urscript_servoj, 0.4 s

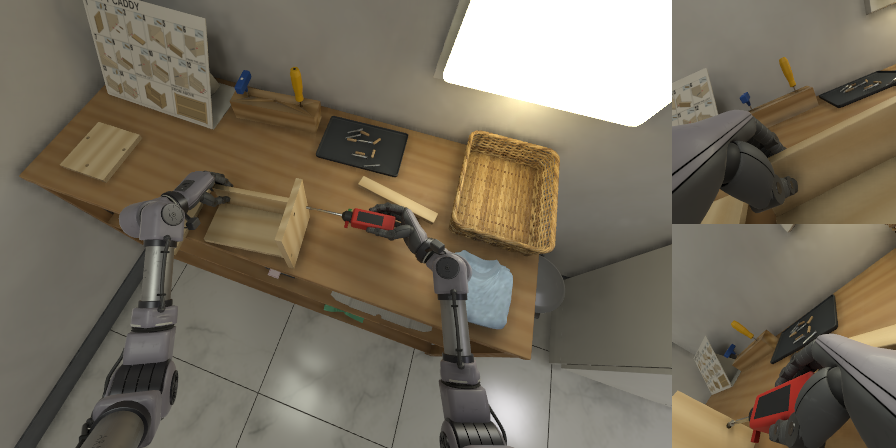R joints 0 2 100 64 -46 29, 532 -94 860, 20 97 -14, 96 -22 -15, 35, tips 8 19 124, 22 67 125, 5 71 125, -13 74 122, -32 64 109. L joints 17 18 88 47 -54 -16, 616 295 836, 24 -34 -91, -93 20 -32, 9, tips 15 -38 124, 22 -62 126, 5 -61 126, -12 -61 122, -30 -55 109. Torso joints 438. Base. Head 0 66. Camera 219 0 1528, 41 0 -91, 0 -100 0
servoj([0.0028, 0.0292, 1.7533, 1.1169, -0.8063, 0.5079]) # right
rq_move(161) # right
set_thumb([0.008, 0.019, 0.124]) # right
set_index([0.022, 0.067, 0.125]) # right
set_middle([0.005, 0.071, 0.125]) # right
set_ring([-0.013, 0.074, 0.122]) # right
set_little([-0.032, 0.064, 0.109]) # right
servoj([0.2946, 0.3113, 1.5312, 0.8226, -0.9482, -0.2759]) # left
rq_move(231) # left
set_thumb([0.015, -0.038, 0.124]) # left
set_index([0.022, -0.062, 0.126]) # left
set_middle([0.005, -0.061, 0.126]) # left
set_ring([-0.012, -0.061, 0.122]) # left
set_little([-0.030, -0.055, 0.109]) # left
set_torso([0.438])
set_base([0.000, 0.000, 0.0000])
set_head([-0.0001, 1.1499])

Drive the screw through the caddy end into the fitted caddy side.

servoj([0.0124, 0.0025, 1.7482, 1.0752, -0.8384, 0.5521]) # right
rq_move(201) # right
set_thumb([0.030, 0.071, 0.099]) # right
set_index([0.020, 0.045, 0.117]) # right
set_middle([0.004, 0.053, 0.119]) # right
set_ring([-0.015, 0.066, 0.120]) # right
set_little([-0.031, 0.065, 0.109]) # right
servoj([0.2814, 0.3056, 1.5429, 0.8274, -0.9188, -0.2809]) # left
rq_move(255) # left
set_thumb([0.020, -0.078, 0.101]) # left
set_index([0.020, -0.032, 0.111]) # left
set_middle([0.005, -0.040, 0.113]) # left
set_ring([-0.011, -0.051, 0.117]) # left
set_little([-0.030, -0.054, 0.109]) # left
set_base([0.000, 0.000, 0.0001])
